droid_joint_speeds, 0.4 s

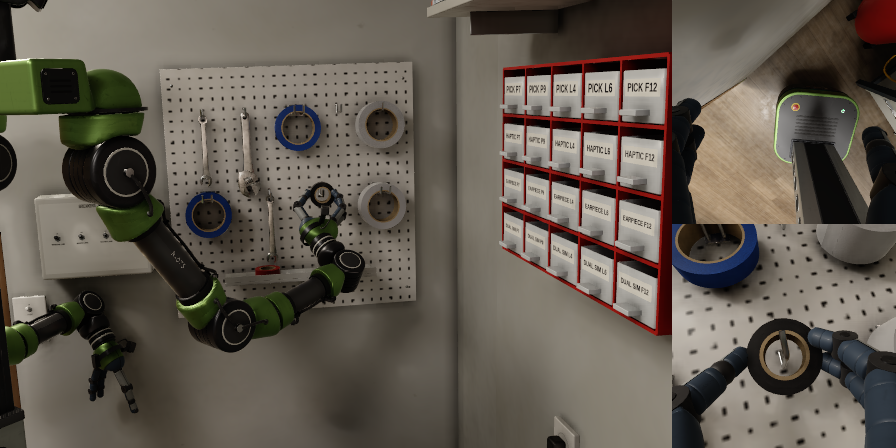R joints 9 27 75 124 -83 -8, 735 -158 1422, 69 41 60, 61 -77 -17, 50, tips 0 -36 145, 12 28 147, -12 35 146. L joints 15 -17 110 40 -99 78, 358 221 944, 5 0 -100, 0 -100 0, 126, tips 0 75 145, 12 -74 147, -12 -74 147. Torso joints 816. Camera -675 -1271 1678, 78 60 -18, 60 -80 -4

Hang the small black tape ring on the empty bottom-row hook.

[-0.01, 0.00, -0.10, 0.01, -0.05, -0.08, 0.72, 0.000, 0.000, 0.000, 0.000, 0.000, 0.000, 0.000, 0.000, 0.000, 0.00, 0.00, 0.00, 0.00, 0.00, 0.00, 0.00, 0.000, 0.000, 0.000, 0.000, 0.000, 0.000, 0.000, 0.000, 0.000, 0.000]
